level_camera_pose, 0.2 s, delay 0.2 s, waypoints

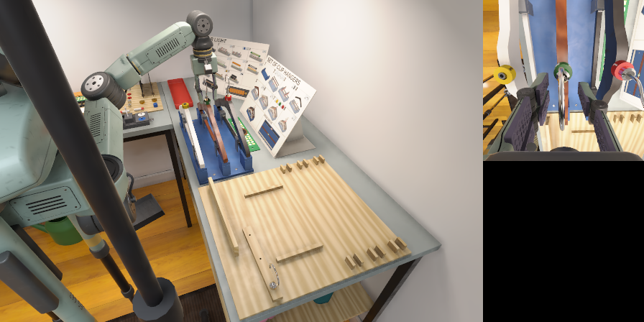R -137 444 929, 0 100 0, 96 0 30, 40. Base. Camera 681, -2 63 77, 100 3 0
R466611482500600500596500530040 B500500500

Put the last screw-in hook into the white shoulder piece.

R472611465500600500595500530036
